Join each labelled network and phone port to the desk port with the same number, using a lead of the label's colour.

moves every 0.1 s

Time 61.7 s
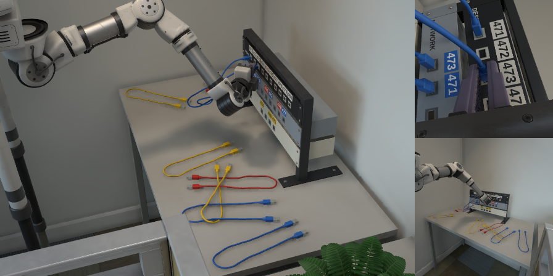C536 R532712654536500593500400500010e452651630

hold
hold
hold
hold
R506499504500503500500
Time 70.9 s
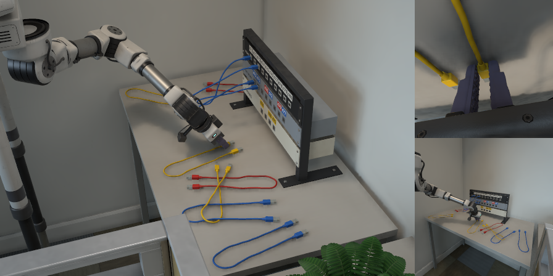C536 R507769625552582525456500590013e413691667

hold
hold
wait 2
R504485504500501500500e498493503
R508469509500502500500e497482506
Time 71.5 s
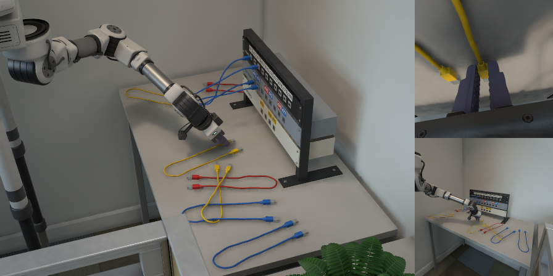C536 R508765626552582525457500590012e413690668

R515457519500504501500e496469509
R520455527500506501500e494467509
R522458531500508500500e492469508
R520467529500509499500e491472507
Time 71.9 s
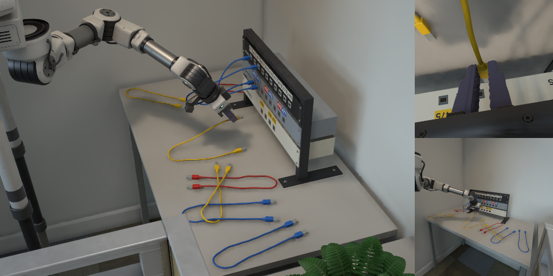C536 R515748637554582520465500594012e411678671

R522483523500507499500e500486501
R526500517500505500500
R527511511
R523514508
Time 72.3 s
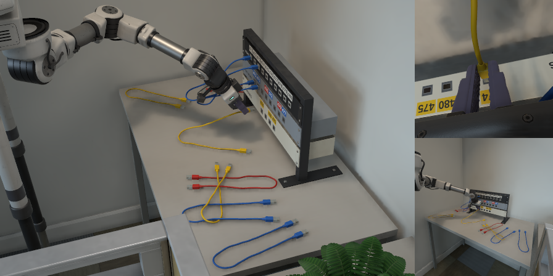C536 R526748643555582517471500596012e413675670

R514509504
hold
hold
hold
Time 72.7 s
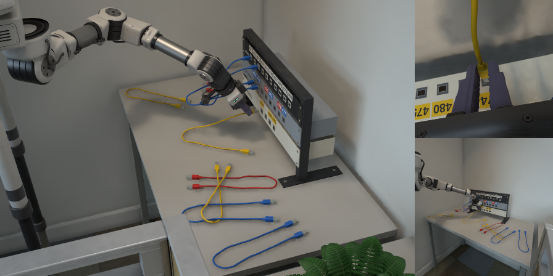C536 R528749644555582517471500596012e416676669

hold
hold
hold
hold
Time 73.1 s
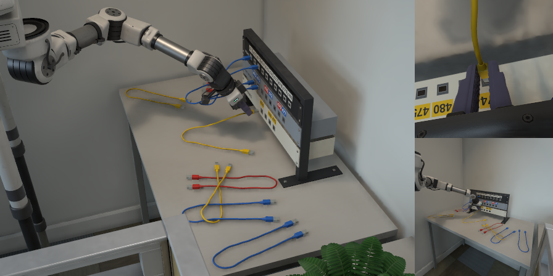C536 R528749644555582517471500596012e416676669

hold
hold
hold
R504501500500501500500
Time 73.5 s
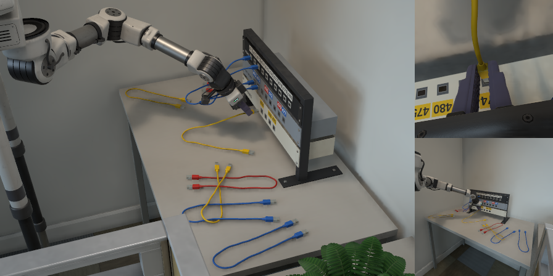C536 R528749644555582517471500596012e416676669

R509502501
R510503501500501500500
R508503502
R507502502
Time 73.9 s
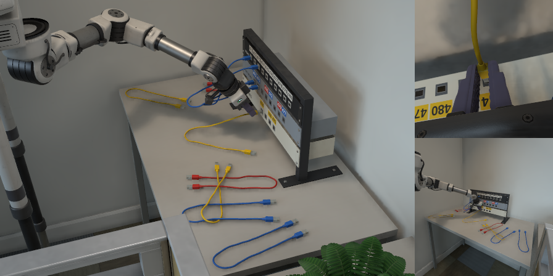C536 R531750644555582516472500596012e418677667

R509500503500500499500
hold
hold
hold
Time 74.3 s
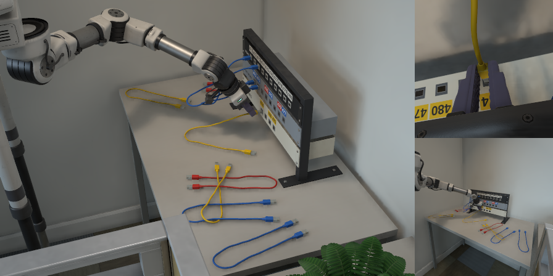C536 R531750644554583516472500596012e419677667

hold
R503500501
R497499500
R496499499
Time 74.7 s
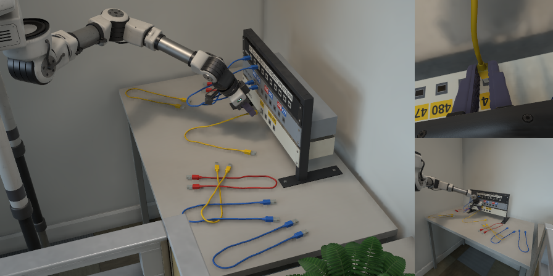C536 R531750644556582516472500596012e418677667

hold
R499500500
hold
hold
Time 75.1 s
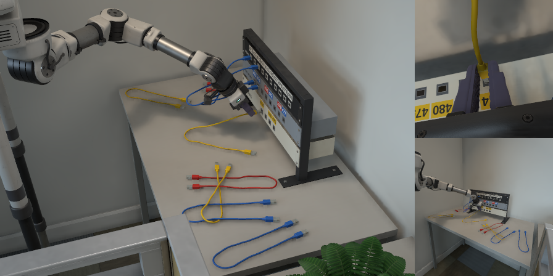C536 R530750644556582516472500596012e417677668

hold
hold
hold
hold
R501500500
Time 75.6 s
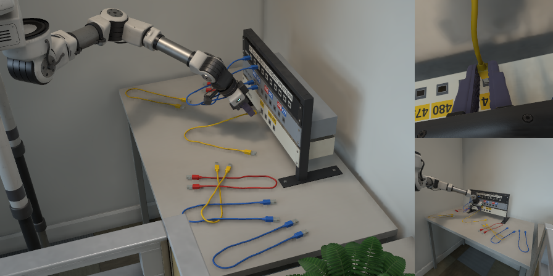C536 R530750644556582516472500596012e417677668

R502500501
R504501501
R505501501
R506501501
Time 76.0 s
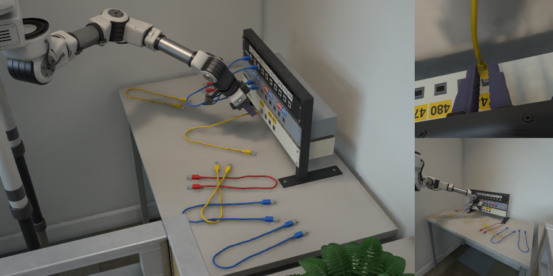C536 R531750644556582516472500596012e418677667

R507500502500500499500
R505500501
hold
hold
hold
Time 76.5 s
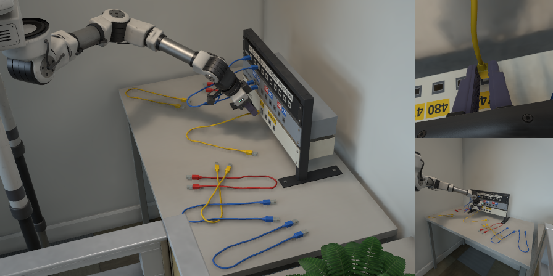C536 R533750645556581516472500596012e419677667

R506500501
R509500502
R510500503501501498500
R510500503
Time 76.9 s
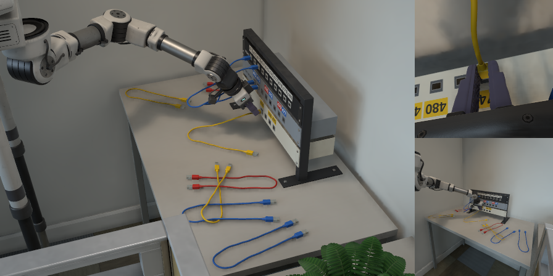C536 R534750645556581516472500596012e420677666

R509500502
R510500502500500498500
hold
hold
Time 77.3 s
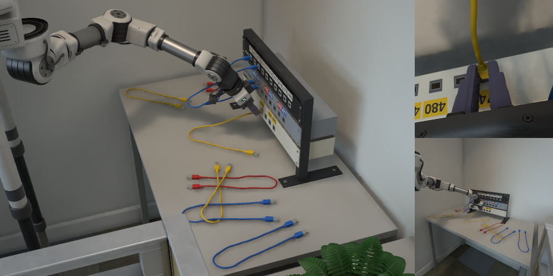C536 R534750645555582516471500596012e421677666

hold
R505500501500501498500
R501500500500501499500
R500500500
hold
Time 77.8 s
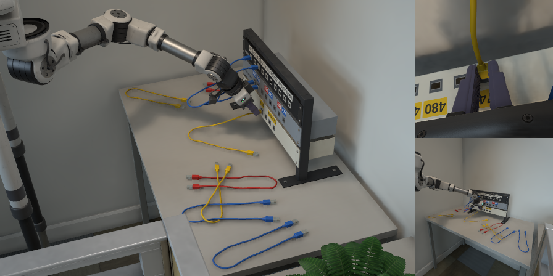C536 R534750645556581516472500596012e420677666

R500500500500500500500
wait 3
R500500500500500500510
R500500500500500500506
hold
hold
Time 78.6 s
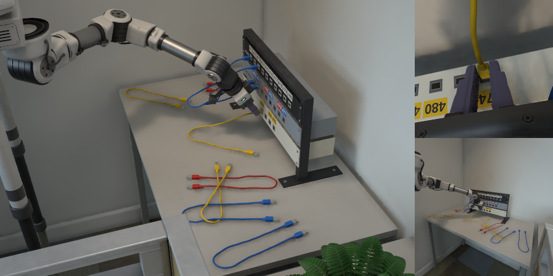C536 R534750645556582516472500596018e420677666

hold
hold
R499499499
R493490496500501500500
R485481492500503500510
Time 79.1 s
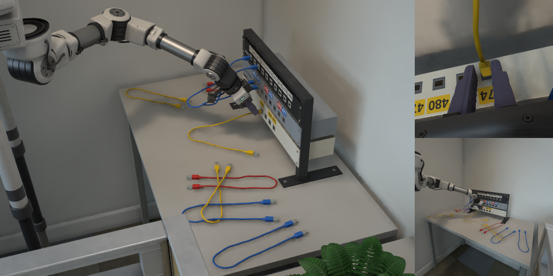C536 R532748644556582516473500596018e420676667

R481482484500508500500e484489510
R480490474500514500500e484494509
R482502465499521500500e488500506
R485509460499525500500
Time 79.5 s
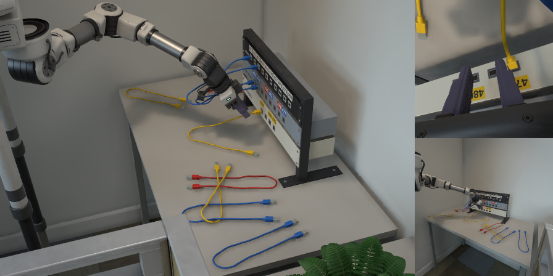C536 R525745633558582503495500600028e413673670

R488516462500524500500
R492519468500522501500
R497521472500520501500
R500522476500518500500
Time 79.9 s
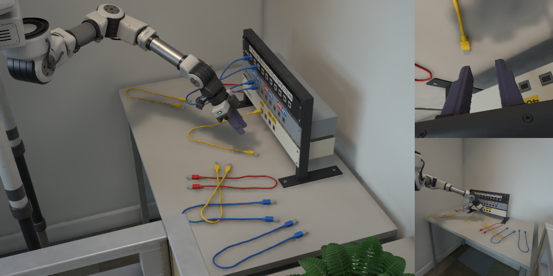C536 R522753619555582485526500596028e414674670

R501522479499516500500
R501520483499513500500
R501512490500508500500
hold
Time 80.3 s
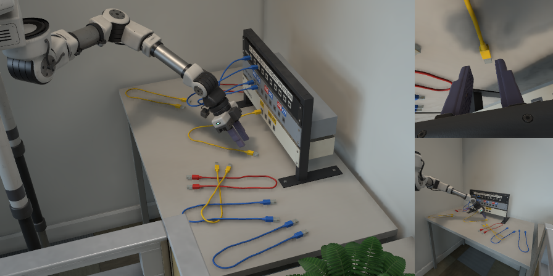C536 R522760614552582477541500591028e418677667

hold
hold
hold
hold
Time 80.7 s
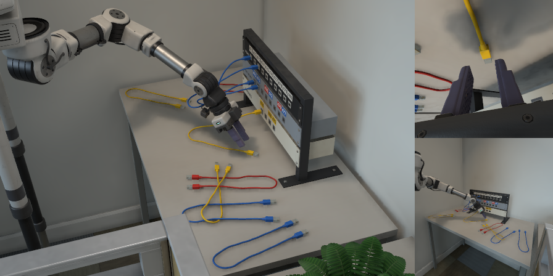C536 R522759614552582477541500591028e418677667

hold
hold
hold
hold
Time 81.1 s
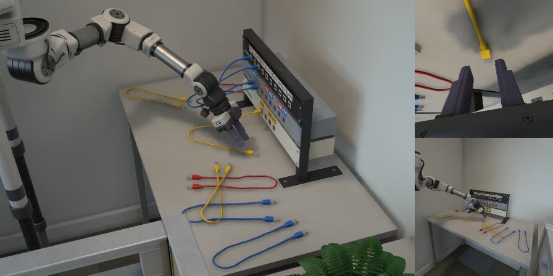C536 R522759614552582477541500591028e418677667

hold
hold
R507512498
R513523497500499500500
R512528496
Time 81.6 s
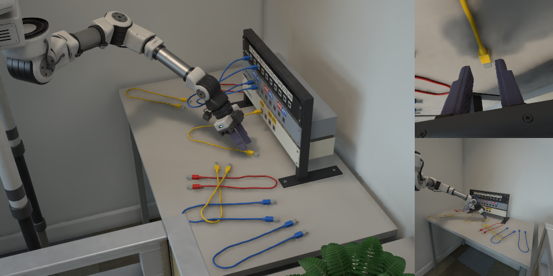C536 R525764613552582477540500592028e421680665

R507523498
R503513499
R501506500
hold
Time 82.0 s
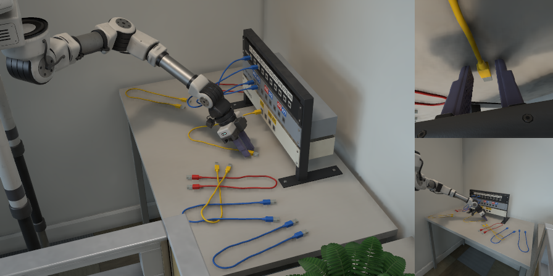C536 R527769613553582477540500592028e423684663

hold
R501503500
R501501500500500501472
hold
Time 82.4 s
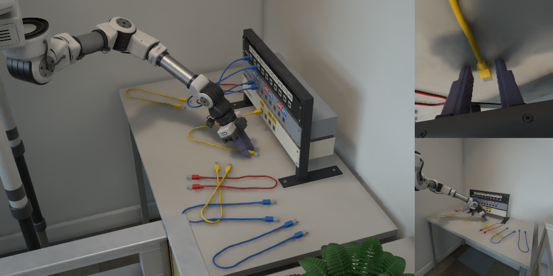C536 R527769613552582477540500592028e423683663

hold
hold
hold
hold
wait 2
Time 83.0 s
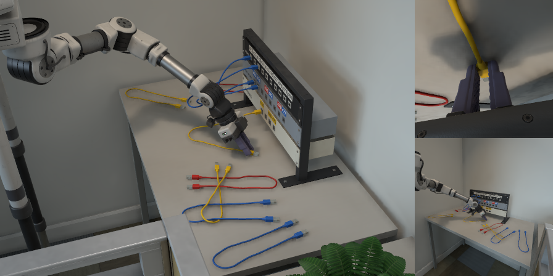C536 R527769613553582478540500592012e423683663

R497485500499498500500e495495505
R493468501500495500500e489485510
R486452504500489500500e483476514
R480445506500484500500e479472515
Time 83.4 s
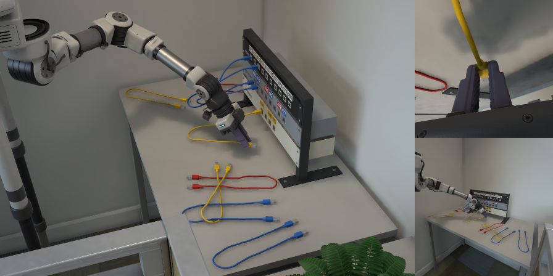C536 R524758613554582481533500595012e419678667

R478443509500481500500e478470514
R480442513500480500500
R485442520500481501500
R491443527500482501500e484466505
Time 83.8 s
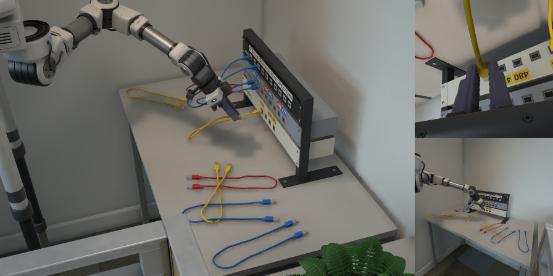C536 R516734619557582496506500600012e410665671

R498446533500484501500e486469503
R504450537500486501500e489473501
R510457538500487502500
R515466537500488502500
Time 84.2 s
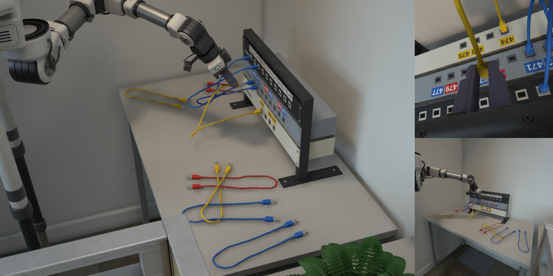C536 R516713633555583508485500599012e406653672

R521481529500491501500
R525496522501493500500
R526508515501494500500
R523511510500496500500
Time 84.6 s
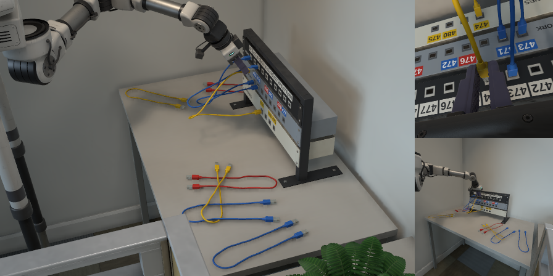C536 R526709643553584515473500596012e412652669

R514508505500498500500
hold
hold
hold
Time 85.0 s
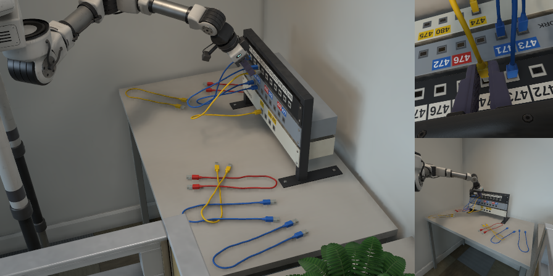C536 R530711644553584516472500596012e415653668

hold
hold
R502500500500500499500
R504500499501500498500
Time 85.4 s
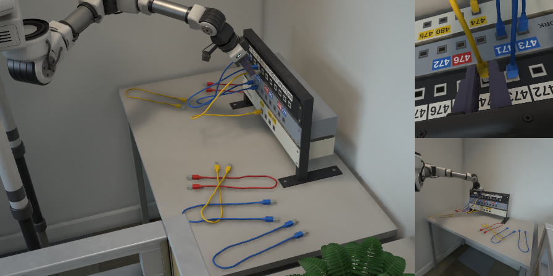C536 R530711644553583516472500596012e415653668

R506501499
R507502500500500499500
R507502502500500499500
R507501502
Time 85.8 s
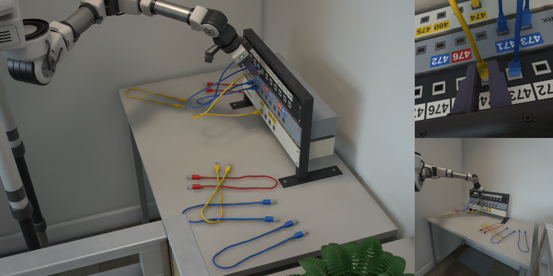C536 R532712644555582516472500596012e416654667

hold
hold
R502500501
hold
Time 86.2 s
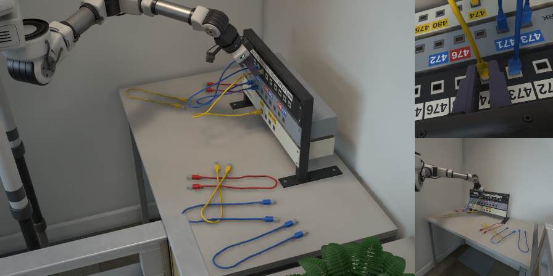C536 R533712644555582516472500596012e417654667

hold
R505500502500500499500
R508500503
R510500503501500498500
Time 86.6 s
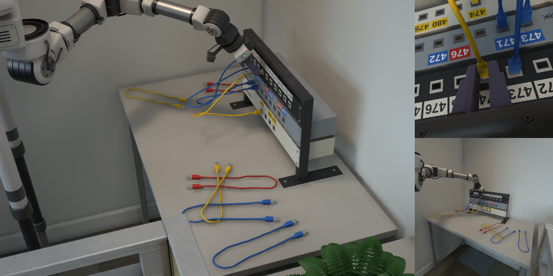C536 R534711645554582516472500596012e418655667

R511500504
R510500503
R509500503
hold
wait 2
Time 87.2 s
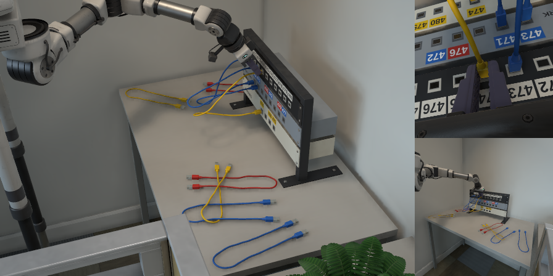C536 R535711645554582516471500596012e419655666

R504500502500500498500
R501500501500500499500
R500500500500500500500
hold
hold
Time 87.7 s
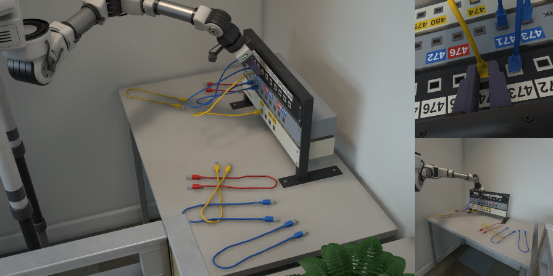C536 R535711645554582516471500596012e418654666

R500500500500500500512
hold
hold
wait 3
R499499500
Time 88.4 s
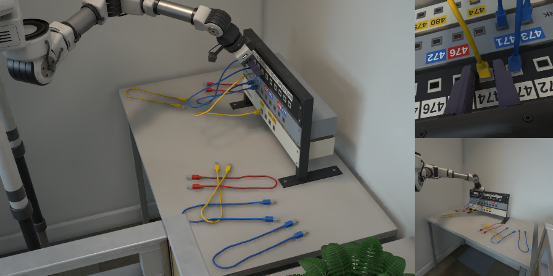C536 R535712645554582516471500596024e418654666

R493490498
R486480494500500501500
R480477488499498503500
R477481480498496507500
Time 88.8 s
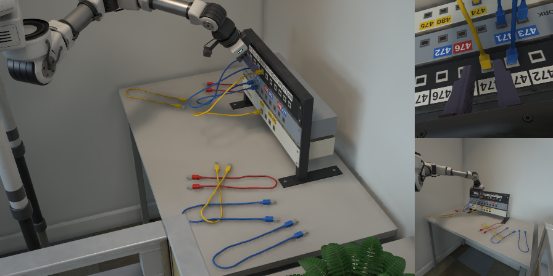C536 R530705643553583516470500596024e415650667

R473489467496493512500
R469496456493491517500
R466500448491489520500
R465502445491488521500
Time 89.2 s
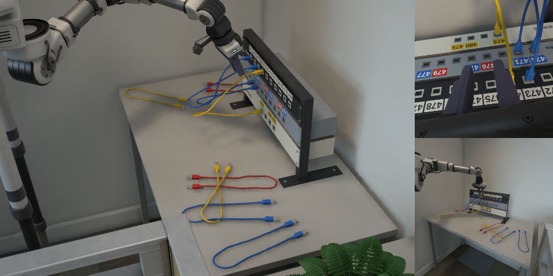C536 R517702626532594514459501591024e420643662

R466506443491487519500
R469511442491486516500
R472517442492485512500
R476521444494485509500
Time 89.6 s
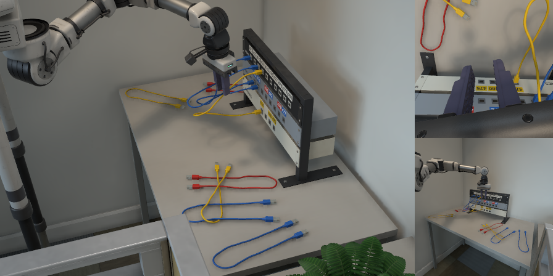C536 R504707602509599506442500581024e429643656

R480525446496485506500
R483529447498485503500
R485532447499484501500
R486532448500484500500
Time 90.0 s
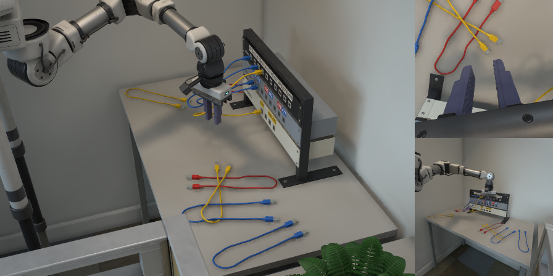C536 R497718580502600503425500567024e439647648

R486532449500484500500
R486533449500485500500
R487533449500484499500
R487533450500484499500
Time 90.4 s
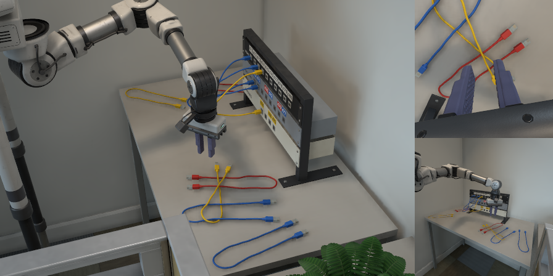C536 R491732559502600504412500548024e450652635

R487534453500484500500
R488535458499484500500
R491536471499484500500
R495536484500484499500
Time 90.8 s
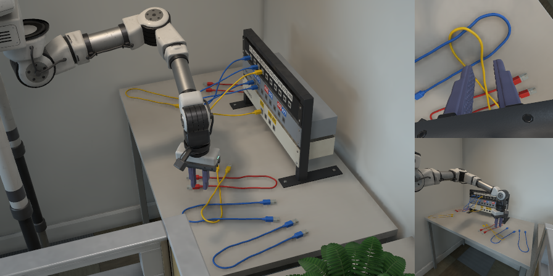C536 R487747542501600503404500527024e458661621

R498533496500485500500
R499528502500488500500
R500517504500493500500
hold
